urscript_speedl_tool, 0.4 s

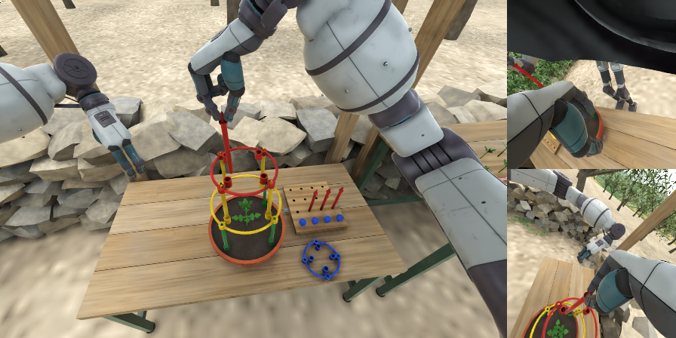R -67 231 391, 1 100 -1, -97 1 25, 0, tips 21 46 153, 24 70 154, 8 55 79. L -367 426 429, 1 100 -2, -77 2 64, 56, tips 22 -19 153, 33 -96 154, 9 -96 154. Head 3 46. Camera 909, 0 72 70, 100 0 0

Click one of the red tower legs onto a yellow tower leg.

speedl(in_tool([0.019, 0.022, 0.006, 0.00, 0.00, 0.00]), a=5) # right
rq_move(254) # right
set_thumb([0.000, 0.000, 0.000]) # right
set_index([0.000, 0.000, 0.000]) # right
set_middle([0.000, 0.000, 0.000]) # right
speedl(in_tool([0.000, 0.000, 0.000, 0.00, 0.00, 0.00]), a=5) # left
rq_move(135) # left
set_thumb([0.000, 0.000, 0.000]) # left
set_index([0.000, 0.000, 0.000]) # left
set_middle([0.000, 0.000, 0.000]) # left
set_head([0.00, 0.00])
